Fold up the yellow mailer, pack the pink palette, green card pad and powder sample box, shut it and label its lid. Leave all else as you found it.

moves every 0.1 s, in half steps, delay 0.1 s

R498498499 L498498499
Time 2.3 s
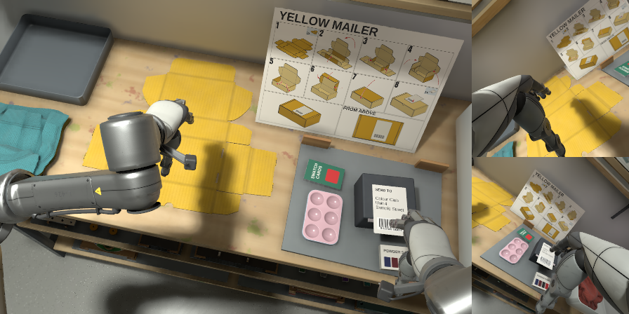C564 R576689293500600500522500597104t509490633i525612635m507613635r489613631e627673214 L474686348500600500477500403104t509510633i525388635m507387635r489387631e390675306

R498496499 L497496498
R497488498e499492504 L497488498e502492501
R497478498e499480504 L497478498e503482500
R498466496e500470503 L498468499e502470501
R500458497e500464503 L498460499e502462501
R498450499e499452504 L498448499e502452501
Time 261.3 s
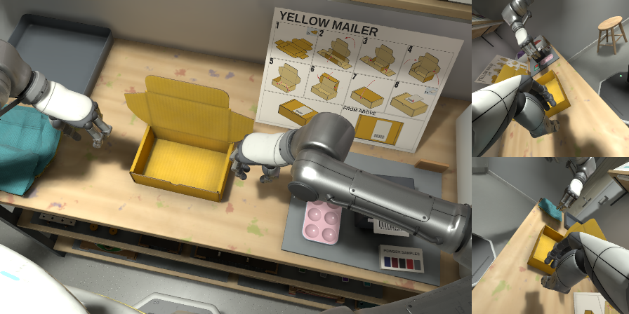C564 R513702338501600500408500538026t515530634i526571636m507572636r489543571e602637273 L423701359500600500401500514029t515472634i526427636m507427635r490456571e324661321

L499498494
R501500496
R500500497 L500498497
hold
hold
hold
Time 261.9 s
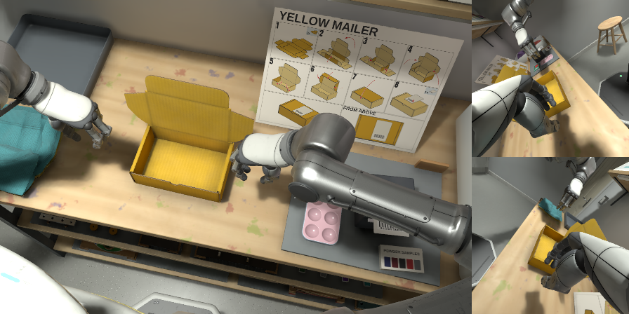C564 R513702338501600500408501538026t515530634i526571636m507572636r489543571e602637273 L423700358500600500401499514029t515472634i526427636m507427635r490456571e324661321

B499497500
B496487499
B491474498
B486461497
B482450497
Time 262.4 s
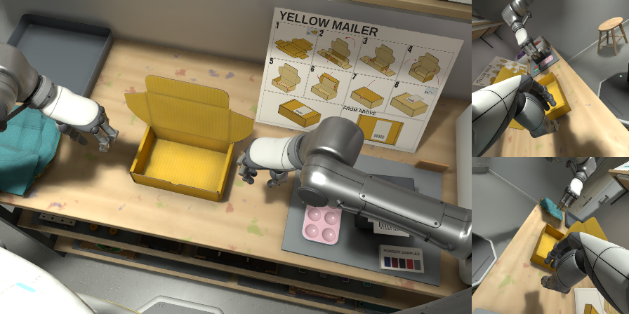C564 R522702333501600500408501539026t515530634i526571636m507572636r489543571e611637266 L432701354500600500401500514029t515472634i526427636m507427635r490456571e333661317

B480443497
B480442496
B481444496
B483450497
B485458497
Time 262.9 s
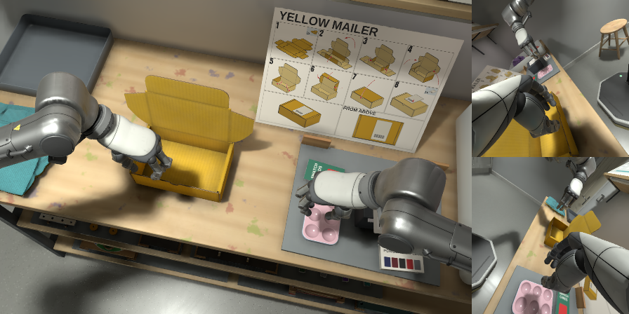C564 R550703316500600500408500540026t515530634i526571636m507572636r489543571e637637249 L461700338499600500401499515029t515472634i526427636m507427635r490456571e360661303

B489471497
B495485499
hold
hold
hold
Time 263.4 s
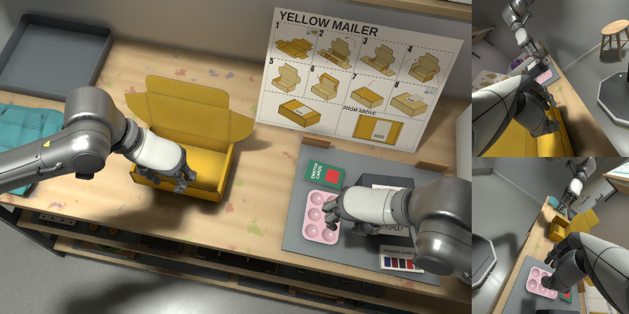C564 R557703312501600500408501540026t515530634i526571636m507572636r489543571e644638245 L467701334500600500401500516029t515472634i526427636m507427635r490456571e368661299

hold
hold
hold
hold
hold
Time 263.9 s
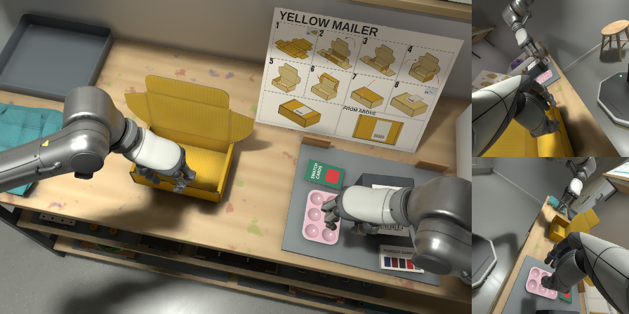C564 R558702311501600500409500540026t515530634i526571636m507572636r489543571e644637244 L468700333499600500401499516029t515472634i526427636m507427635r490456571e368661299

hold
hold
Rt500499500i500502500
Rt498488502i501516500m500507500r500500502
Rt494465500i501541494m500530498r499504519
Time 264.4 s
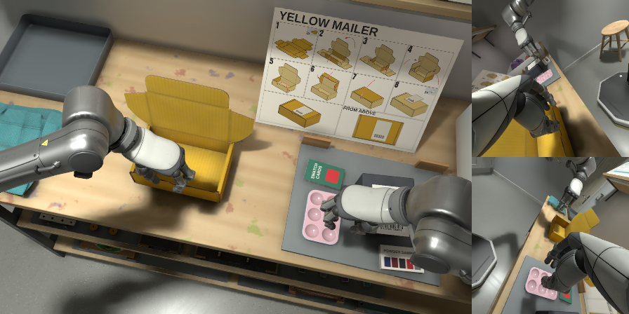C564 R557702311501600500409501540032t515527635i526576636m507573636r489543572e644637244 L468700334500600500401499516029t515472634i526427636m507427635r490456571e368661299

Rt492448490i500553485m500548491r497534546
Rt493447480i498549478m500556480r496576542
Rt496465481i498529483m499536482r500585516
Ri499514489r503557493
Ri500505496m500508493r503522491
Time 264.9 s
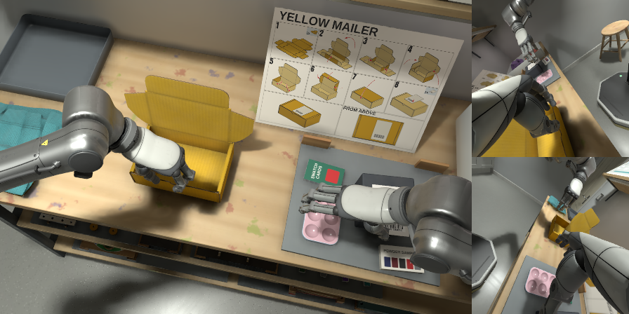C564 R557702311501600500409501540104t506464619i525640613m506637616r488630616e644637244 L468700334500600500401499516029t515472634i526427636m507427635r490456571e368661299

Rt500497496r501513492
Rr500509495
R499500502500506500500t500500499i500498502m500498503r500500502 L488498503
R497502508500526500500t500504503i500494506m500494507r500492508 L453500522500496500500
R494504515500544500500t501508505i500491508m500490509r500489510 L417500540500494500500
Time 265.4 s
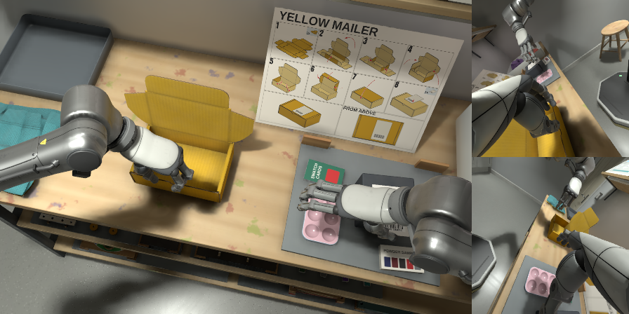C564 R557703312501600500412501547104t506462615i525640614m507639616r489638613e644639244 L464701336499600500401499515029t515472634i526427636m507427635r490456571e365659297

R493506520502550501500t500507507i500490509m500495505r500495504 L401500548500492500500
R492506521503552500500t500504504i500496504m500495504r500496503 L398500549500492500500
R494508521503554500500t500504504i500497503m500497503 L401500548500492500500
R494506521502554501500t500505503i500499501m500498501 L403500550500492500500
R496506519502552501500t500499500m500499500r500501500 L403500550500494500500
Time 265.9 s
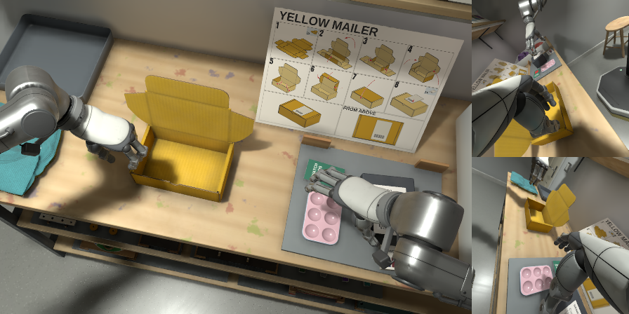C564 R556705317500600500439500579104t506470623i525631623m507631623r489631620e642651243 L441701347500600500400500509029t515472634i526427636m507427635r490456571e357650290

R494506521501552498500t500500501i500499500r500501500 L413500542500494503500
R496508519501552498500t499505502i500495502m500497501r500500501 L450498523500496503500
R494510518501552498500t500499500i500500501m500500501r500499500
R496510515501552498500t499501501i500500501m500501500 L501498498
R496510515501552498500t499507503i500497501m500499500
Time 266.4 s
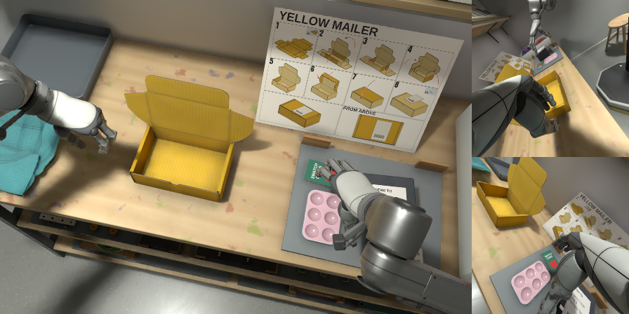C564 R554707323499600500486500599104t507472625i525629624m507630624r489630620e631671248 L426701355500600500400500505029t515472634i526427636m507427635r490456571e354646286

R498512513501554498500t500499499i500501499m499500500
R494518511501548498500i500502499m500500501
R494536511501534498500e461538518
R496554509501518498500t500498499
R499570502
